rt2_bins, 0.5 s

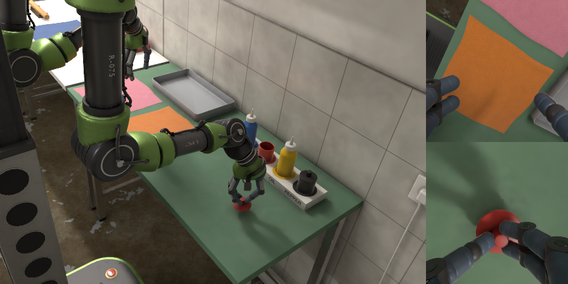R 424 -253 51, 0 0 -100, -76 65 0, 4, tips 0 -10 145, 12 11 147, -12 11 146. L 393 300 222, 0 0 -100, 91 42 0, 77, tips 0 48 146, 12 -47 147, -12 -47 147. Base. Camera -190 -802 845, 53 61 -59, 79 -61 8

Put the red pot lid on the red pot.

0 196 195 176 128 128 128 255 128 128 128 128 128 128 128 128 128 128 128 128 128 128 128 97 128 128 128 128 128 128 128 128 128 128 128 128
